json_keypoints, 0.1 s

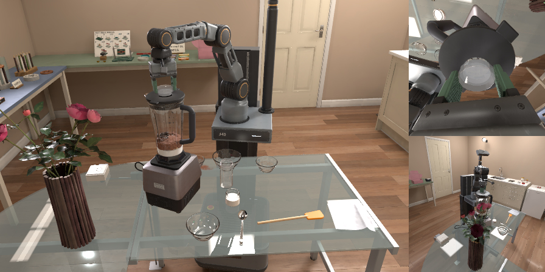R 472 -238 533, -1 0 -100, 50 -86 -1, 63. Base. Camera 1635 140 927, -88 -17 -45, -18 98 -3
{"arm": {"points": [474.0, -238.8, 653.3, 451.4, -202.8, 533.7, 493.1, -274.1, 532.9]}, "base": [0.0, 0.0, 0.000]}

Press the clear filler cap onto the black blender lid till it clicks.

{"arm": {"points": [474.0, -238.8, 653.6, 453.9, -206.9, 534.0, 490.8, -270.0, 533.3]}}
